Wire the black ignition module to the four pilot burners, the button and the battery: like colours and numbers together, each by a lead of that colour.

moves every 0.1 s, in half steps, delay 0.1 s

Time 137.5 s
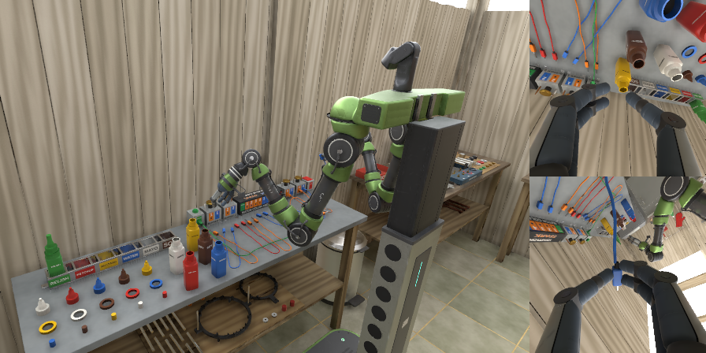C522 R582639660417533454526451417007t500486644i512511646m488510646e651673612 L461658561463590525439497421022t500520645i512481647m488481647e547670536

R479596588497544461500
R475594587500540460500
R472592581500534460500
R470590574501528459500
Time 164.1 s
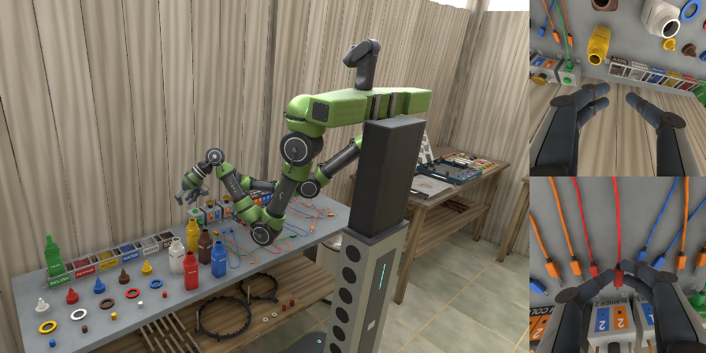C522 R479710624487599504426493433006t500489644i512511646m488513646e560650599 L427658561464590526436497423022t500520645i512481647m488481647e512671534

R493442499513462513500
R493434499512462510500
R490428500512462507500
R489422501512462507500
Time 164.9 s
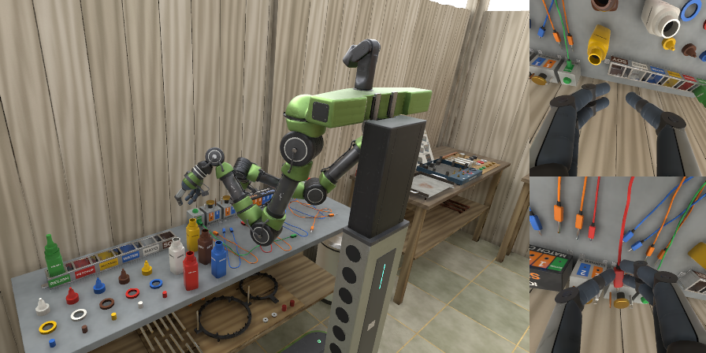C522 R474685624472596508464498407006t500489643i512511646m488513646e567656596 L427658561464590526436497423022t500520645i512481647m488481647e512671534

R501374511510470526500
R507362516509480530500
R510356519509490533500
R515356520508496532500t500516492i500485493m500486494
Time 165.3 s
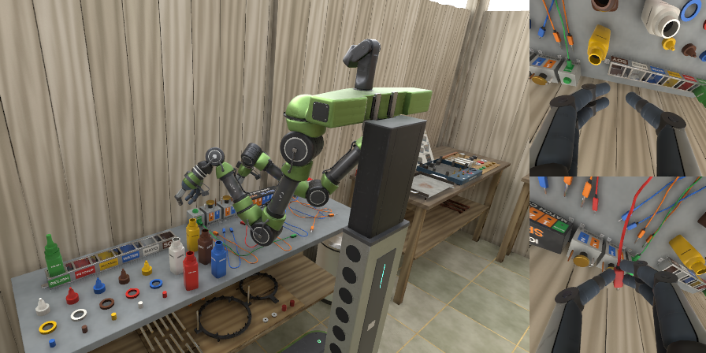C522 R474663626456589508481499402006t500489643i512511646m488513646e569658597 L427658561464590526436497423022t500520645i512481647m488481647e512670534

R516354521508500532500t500519490i500483492m500484493
R519354521506500533500t500521489i500481491m500482492
R520354519506500533500t500522488i500480490m500481491
R520356519506500533500t500517492i500484493m500485494
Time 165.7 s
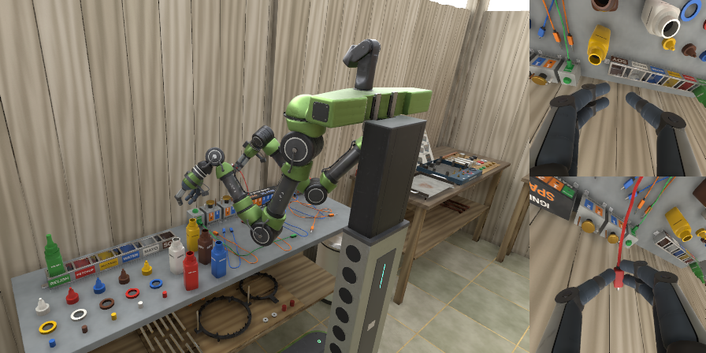C522 R476637630439579511482500402005t500489643i512511646m488513646e566655599 L427658561464590526436497423022t500520645i512481647m488481647e512671534

R520354516506500533500t500515493i500486494m500487494
R521356512506500533500
R522354508506500533500
R523356503508500535500
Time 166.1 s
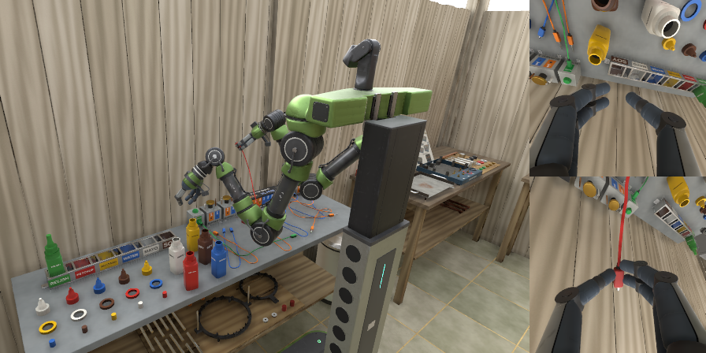C522 R479611633425564514482500402006t500489643i512511646m488513646e559649601 L427658561464590526436497423022t500520645i512481647m488481647e512671534

R523358501508500535500
R523366498506500533500
R521374496505500532500
R521388496504500529500
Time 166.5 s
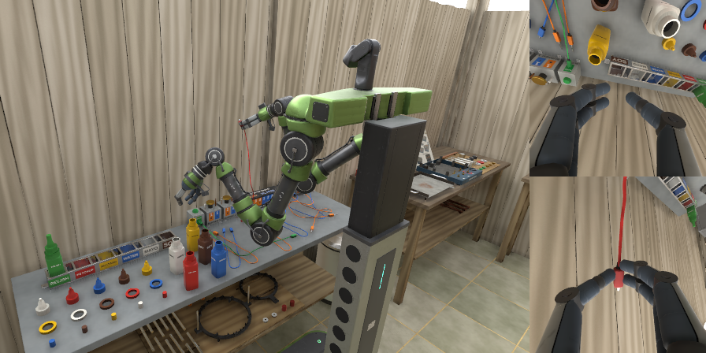C522 R482587633413547516482500402006t500489643i512511646m488513646e552642603 L427658561464590526436497423022t500520645i512481647m488481647e512671534

R520398498504500527500
R518408497505500525500
R518414497504500524500
R518414497504500524500
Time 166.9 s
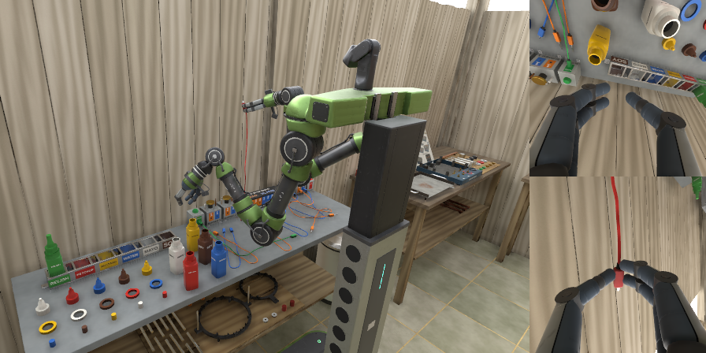C522 R484569633407532517482500402006t500489643i512511646m488513646e547635603 L427658561464590526436497423022t500520645i512481647m488481647e512671534

R518414497505500522500
R515422497505500519500
R513438497503500515500
R508464499
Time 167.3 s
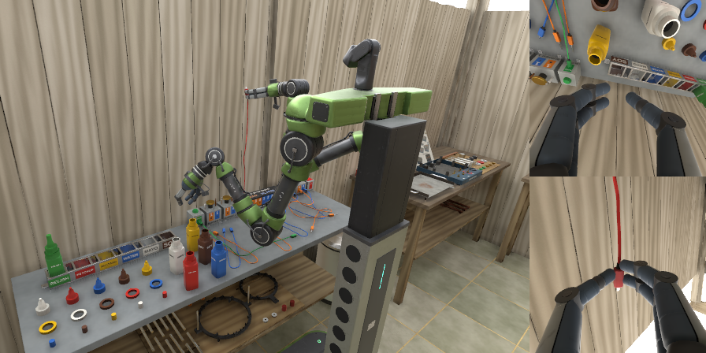C522 R486553632403519518482500402006t500489643i512511646m488513646e542628604 L427658561464590526436497423022t500520645i512481647m488481647e512671534

hold
hold
hold
hold
